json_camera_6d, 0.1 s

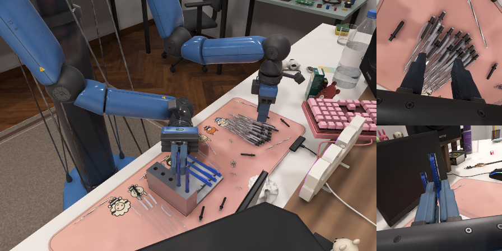R -23 98 651, -1 64 -77, -100 -1 1, 9. L 238 -39 904, 0 77 64, -19 63 -75, 40. Base. Camera 1375, 1 -77 -64
{"right": {"position": [-0.023, 0.098, 0.651], "rotation": [0.004, -0.769, -0.639, -1.000, -0.010, 0.006], "gripper": 0.009}, "left": {"position": [0.238, -0.039, 0.904], "rotation": [0.982, 0.123, -0.141, -0.187, 0.629, -0.755], "gripper": 0.040}, "base": [0.000, 0.000, 0.000]}

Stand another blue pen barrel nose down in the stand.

{"right": {"position": [-0.023, 0.114, 0.665], "rotation": [0.005, -0.767, -0.642, -1.000, -0.010, 0.005], "gripper": 0.000}, "left": {"position": [0.238, -0.039, 0.904], "rotation": [0.982, 0.123, -0.141, -0.187, 0.629, -0.755], "gripper": 0.040}, "base": [0.000, 0.000, 0.000]}
